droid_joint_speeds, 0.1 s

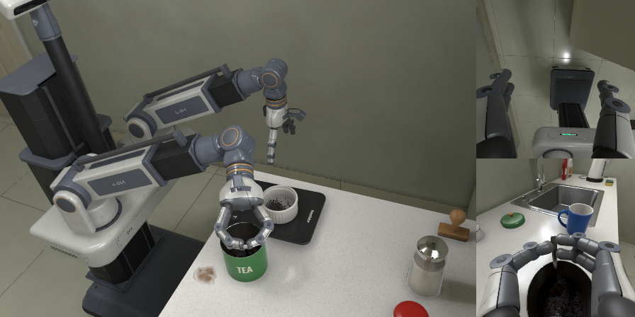R joints -11 111 102 -65 -84 151, 632 -281 129, 42 -84 -35, -88 -47 6, 2, tips 0 -12 131, 12 8 131, -12 8 130. L joints 4 114 74 0 -114 86, 502 203 -16, 1 0 -100, 0 -100 0, 126, tips 0 75 145, 12 -74 147, -12 -74 147. Torso joints 429. Camera 945 -734 827, -41 64 -65, 89 44 -13

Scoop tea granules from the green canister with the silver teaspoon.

[0.00, 0.01, -0.017, 0.03, 0.07, -0.05, 1.00, 0.000, 0.000, 0.000, 0.000, 0.000, 0.000, 0.000, 0.000, 0.000, 0.00, 0.00, 0.000, 0.00, 0.00, 0.00, 0.00, 0.000, 0.000, 0.000, 0.000, 0.000, 0.000, 0.000, 0.000, 0.000, 0.000]
